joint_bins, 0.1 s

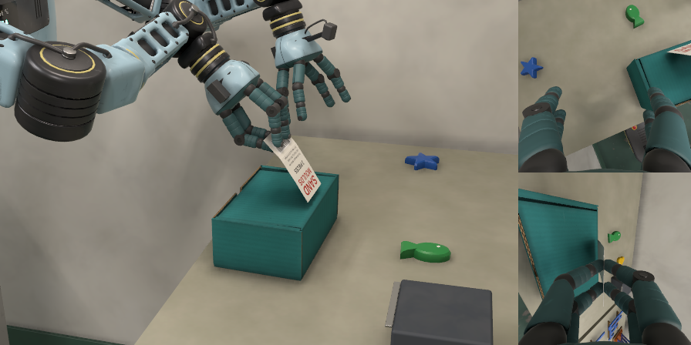R joints 68 7 -86 99 23 -96 87, 511 51 954, 71 -5 -71, 71 -1 71, 0, tips 19 -6 131, 19 5 131, -19 4 131, -19 -7 131. L joints 30 50 -26 110 55 -86 100, 526 258 941, 39 -17 -91, -40 -92 0, 112, tips 19 66 131, 19 -66 131, -19 -66 131, -19 66 131. Torso joints 712. Base. Camera 787 -1004 1346, -26 89 -38, 96 27 -1

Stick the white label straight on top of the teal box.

125 128 130 126 133 129 126 0 128 128 128 128 128 128 128 128 128 128 128 128 128 128 128 128 128 128 128 255 128 128 128 128 128 128 128 128 128 128 128 128 128 128 128 128
